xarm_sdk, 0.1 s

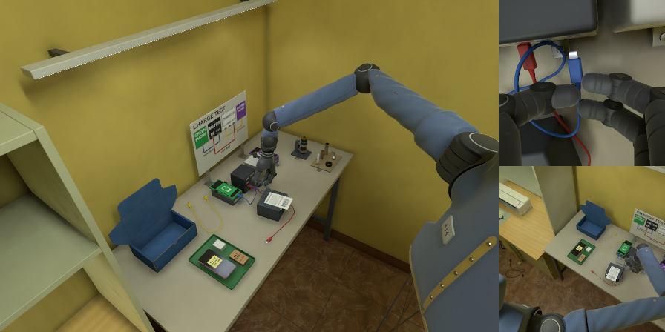R 718 -614 42, 12 7 -99, -56 -82 -12, 0, tips 0 -14 159, 15 9 160, -15 7 159. Base. Camera 502 498 1047, 19 -76 -62, -98 -21 -4
arm.set_servo_cartesian([717.9, -613.7, 42.3, -173.0, -3.6, -34.5])
arm.set_gripper_position(0)
arm.move_thumb(0.0, -13.5, 158.9)
arm.move_index(15.2, 9.0, 160.4)
arm.move_middle(-15.2, 6.8, 159.1)
base.move(0.0, 0.0, 0.0)

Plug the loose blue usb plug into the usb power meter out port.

arm.set_servo_cartesian([722.9, -616.2, 42.5, -173.3, -3.1, -34.5])
arm.move_thumb(0.0, -10.3, 157.0)
arm.move_index(15.2, 5.3, 158.9)
arm.move_middle(-15.2, 6.1, 158.8)
base.move(0.1, -0.1, 0.0)
